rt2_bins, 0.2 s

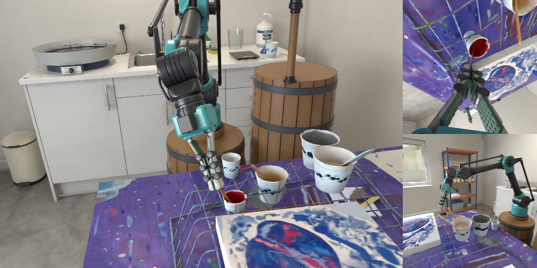R 325 782 263, -21 44 -87, -79 46 42, 1. Camera 442 1366 651, -14 -90 -42, -98 17 -4

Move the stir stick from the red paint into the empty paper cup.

0 128 128 129 128 128 128 255
